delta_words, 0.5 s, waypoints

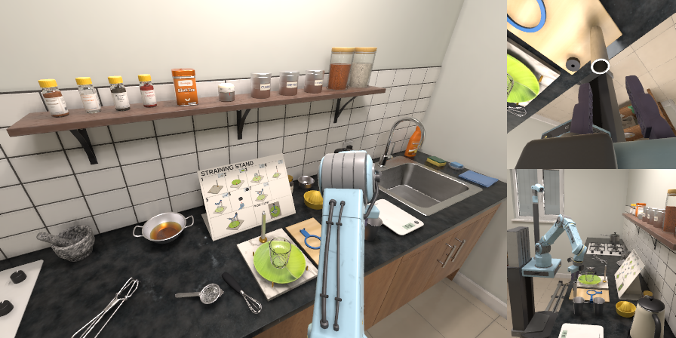R 343 570 618, -1 99 -11, 100 0 -7, 36. Base. Camera 731, 0 48 88, 100 0 0

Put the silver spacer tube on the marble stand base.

R right 1 down 55 away 2 tipaway 0 close 1 B500500500
